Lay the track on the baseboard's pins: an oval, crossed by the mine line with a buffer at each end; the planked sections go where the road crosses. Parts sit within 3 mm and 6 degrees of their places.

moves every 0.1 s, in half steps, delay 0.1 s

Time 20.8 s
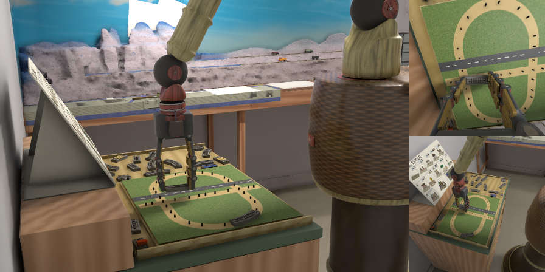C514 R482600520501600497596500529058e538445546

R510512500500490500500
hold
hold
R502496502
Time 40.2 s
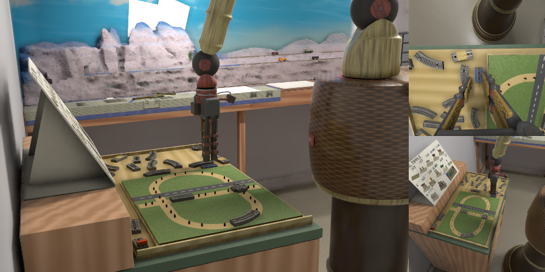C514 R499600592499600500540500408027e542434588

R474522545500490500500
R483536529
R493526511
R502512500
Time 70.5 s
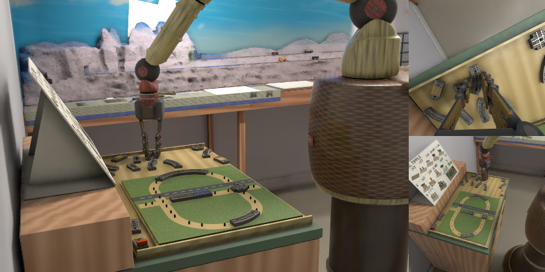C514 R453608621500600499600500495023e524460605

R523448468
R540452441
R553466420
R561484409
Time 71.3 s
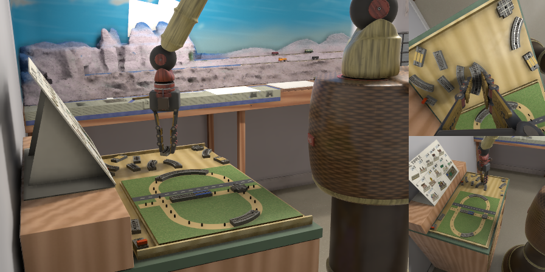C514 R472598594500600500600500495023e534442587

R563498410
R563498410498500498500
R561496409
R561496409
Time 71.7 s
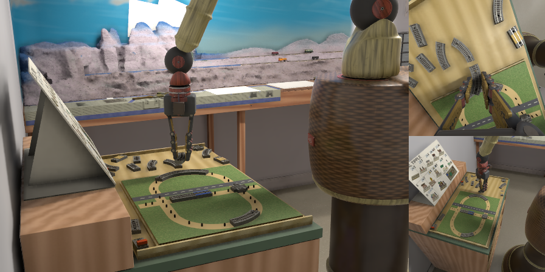C514 R484598574500600501600500496023e538437576

R561498411498498500500
R561498411
R563498411
R561496411
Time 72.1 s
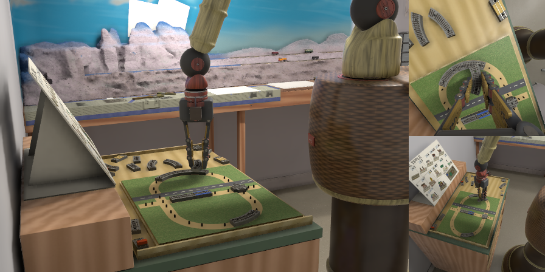C514 R497598555500600501600500497023e544434563

R561496411
R561496409
R563498410
R561496411
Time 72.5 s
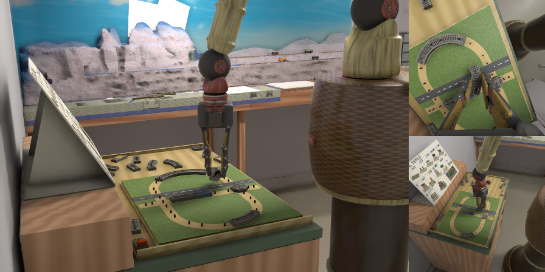C514 R510598536500600501600500497023e551433550

R561498411
R561498411498498500500
R561500411
R552504421
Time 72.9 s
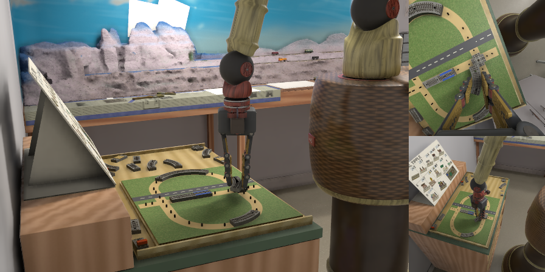C514 R521599519500600501600500497023e556432541

R543510436
R527516461
R512516482
R503508497
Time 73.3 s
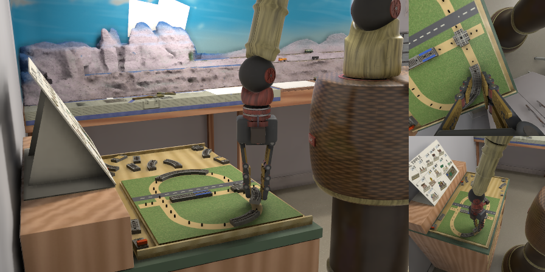C514 R530602505500600501600500498023e561435531

hold
hold
hold
hold
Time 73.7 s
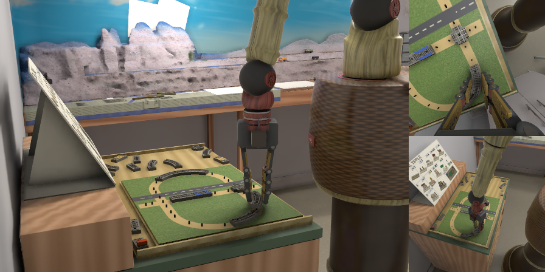C514 R530602505500600500600500498023e561436531

R502498502
R501498504
R501498506
R501498504
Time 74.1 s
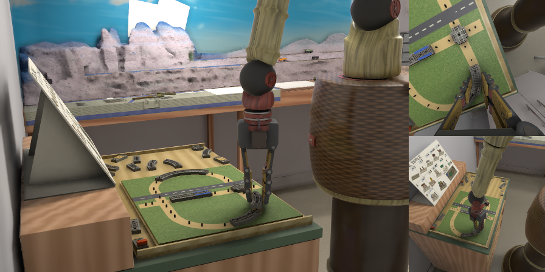C514 R530603505500600500600500498023e561436531

hold
hold
R502496502
R502498502
R501500504498500500500
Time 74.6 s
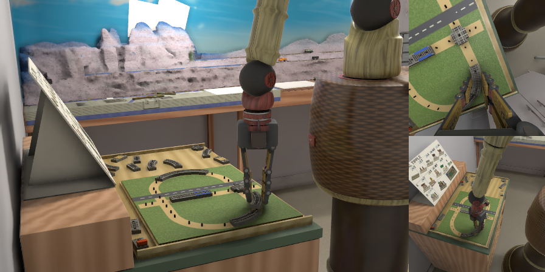C514 R530603505500600500600500498023e560436531

R501504504
R502506502
R502508500
R502508500
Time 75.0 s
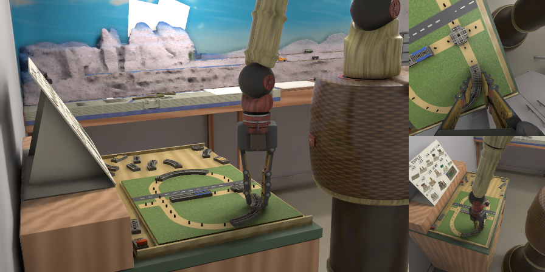C514 R530605506500600499600500498023e559437531

R502508500
R502506500
hold
R502496502
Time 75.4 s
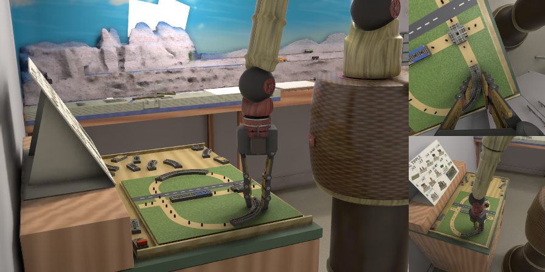C514 R530606505500600500600500497023e559439530

hold
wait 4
R502496502500500500510
R502496502500500500506
hold
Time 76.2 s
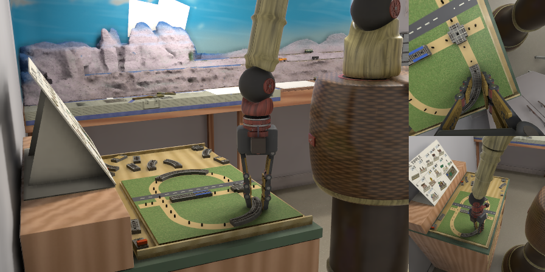C514 R530606506500600500600500497023e559439530

hold
hold
hold
hold
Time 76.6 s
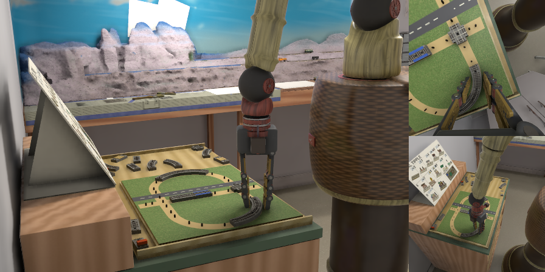C514 R530606505500600500600500497030e559439530

hold
hold
hold
R502496500
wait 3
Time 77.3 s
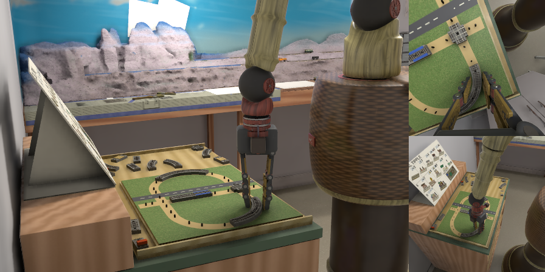C514 R530606505500600500600500498030e559439530

R503486503
R501474506
R485464521500498500500
R469462540500496500503
R451472563
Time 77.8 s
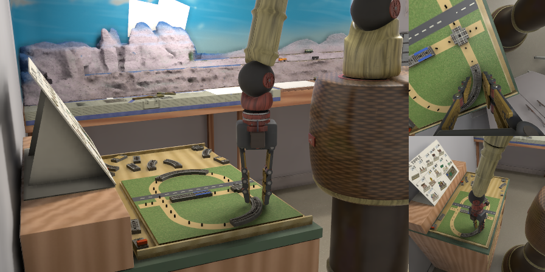C514 R528601508500600499600500499030e559434535

R439484579500496500500
R432492585500496500500
R432494585500496500500
R434496586502496502500
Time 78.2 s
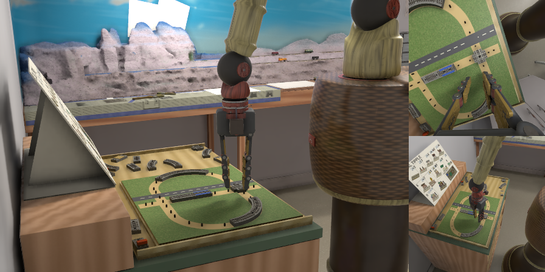C514 R515599524501600499600499501033e552433547

R432496585502494502500
R432498585
R431498587502496500500
R431496587502496502500
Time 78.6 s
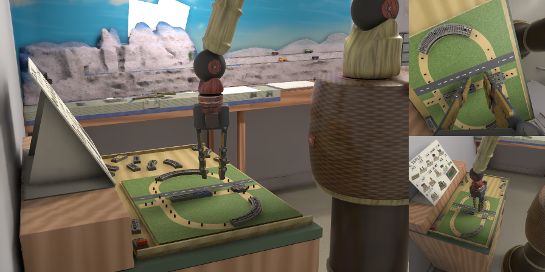C514 R500599541501600499600499504033e544436558

R431496587502494502500
R432496585
R432498585502496500500
R432496585502496500500
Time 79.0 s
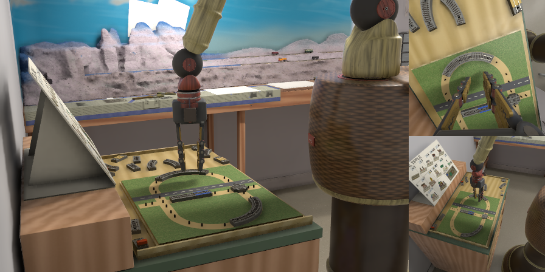C514 R486599559501600499600499508033e538439570

R432496585502494502500
R432496585502494502500
R432496585
R434498586502496500500
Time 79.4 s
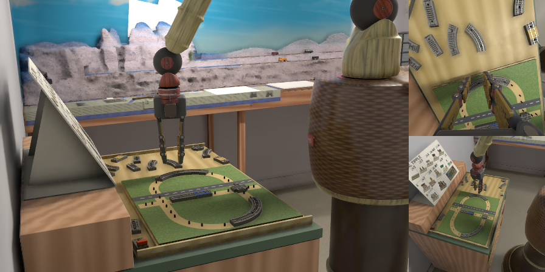C514 R471599576501600499599499512033e532444580

R432498585502496502500
R432496585502496502500
R434496586502496502500
R434500584500494500500
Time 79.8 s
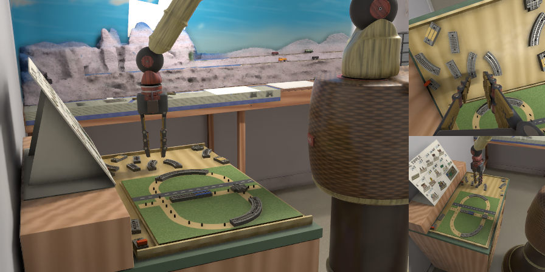C514 R456599594501600499599499514033e526452590

R437506580500494500500
R446518570502496502500
R459528554
R479528530502498502500
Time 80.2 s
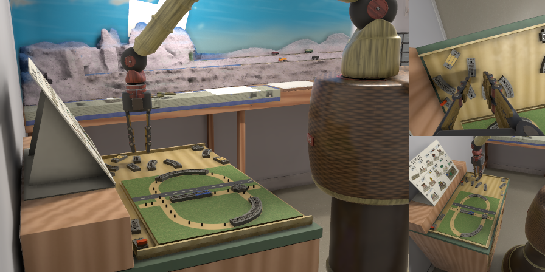C514 R443602610501600499598499518033e521463599

R492520508
R500510498
hold
hold
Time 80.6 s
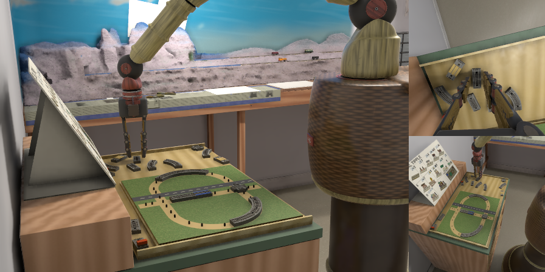C514 R441606613500600500598500519033e520467599

hold
hold
hold
R503496497
hold
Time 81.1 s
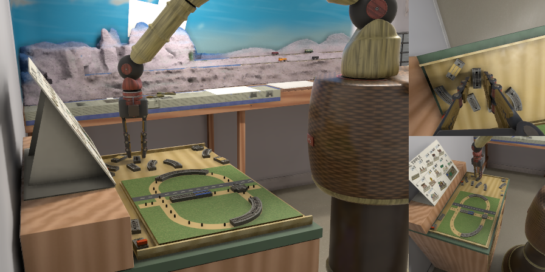C514 R441606613500600500598500519033e520467599

R503496497
hold
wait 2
R502498498
R502502498
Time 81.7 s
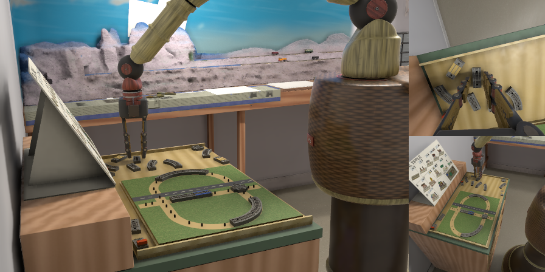C514 R441606612500600500598500519033e520467599

R502506498
R502508500
R502508500500500500483
R502506498
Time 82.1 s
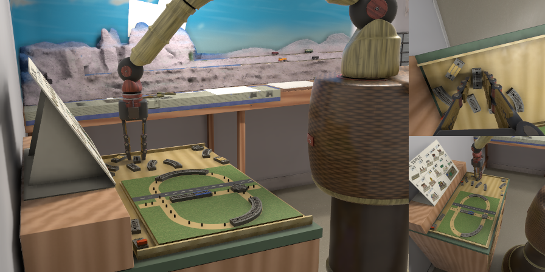C514 R441608612500600500598500519033e519468599

R502502498
hold
hold
R504496499
